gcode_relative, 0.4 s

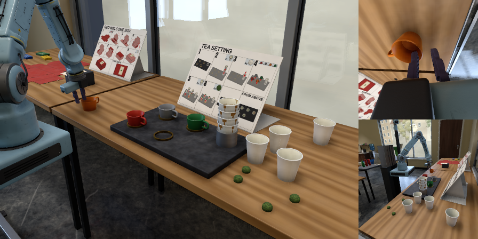R 456 158 40, 14 -1 -99, -99 9 -14, 24. Base. Camera -364 -899 505, 76 51 -41, 56 -83 -1

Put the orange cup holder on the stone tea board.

G91 G1 X-1.8 Y0.3 Z-17.9 A0.0 B0.0 C0.0 S0.0
